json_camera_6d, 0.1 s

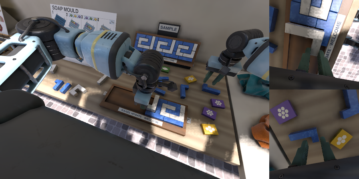R 374 -42 541, 0 60 80, -92 -32 24, 30. L 40 62 466, 0 60 80, -35 75 -56, 19. Base. Head 21 53. Camera 1326, 0 -60 -80
{"right": {"position": [0.374, -0.042, 0.541], "rotation": [-0.396, 0.731, -0.556, -0.918, -0.316, 0.238], "gripper": 0.030}, "left": {"position": [0.040, 0.062, 0.466], "rotation": [0.936, 0.281, -0.212, -0.352, 0.752, -0.558], "gripper": 0.019}, "base": [0.000, 0.000, 0.000], "head": [0.366, 0.926]}

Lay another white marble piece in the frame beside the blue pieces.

{"right": {"position": [0.374, -0.042, 0.541], "rotation": [-0.395, 0.731, -0.556, -0.918, -0.316, 0.238], "gripper": 0.030}, "left": {"position": [0.040, 0.065, 0.470], "rotation": [0.936, 0.280, -0.213, -0.352, 0.752, -0.557], "gripper": 0.010}, "base": [0.000, 0.000, 0.000], "head": [0.365, 0.926]}
